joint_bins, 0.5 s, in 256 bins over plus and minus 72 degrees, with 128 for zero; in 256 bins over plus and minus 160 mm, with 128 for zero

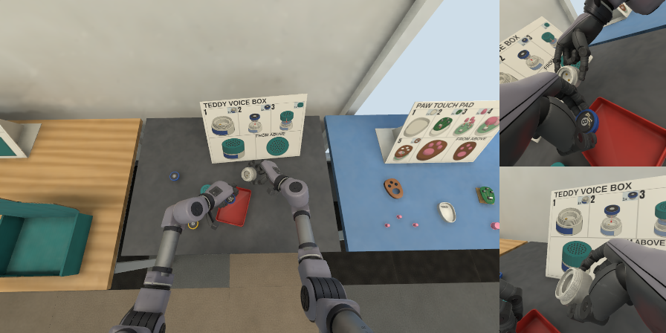R joints 8 -7 57 -113 39 135, 503 18 111, 0 69 -73, 98 16 15, 33, tips 15 13 124, 23 78 126, 5 45 63, -12 43 56, -28 40 51. L joints -11 4 89 -139 49 130, 397 98 95, 4 -15 -99, -82 55 -12, 36, tips 15 -21 124, 23 -72 125, 5 -72 125, -12 -43 57, -28 -40 52. Torso joints 646. Base. Camera 216 4 933, 36 3 -93, 8 -100 0

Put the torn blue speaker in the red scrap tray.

128 128 128 128 128 128 49 128 128 128 128 128 128 128 128 128 128 128 128 128 128 128 127 121 135 99 133 143 57 128 128 128 128 128 128 128 128 128 128 128 128 128 128 128 128 128 128 128
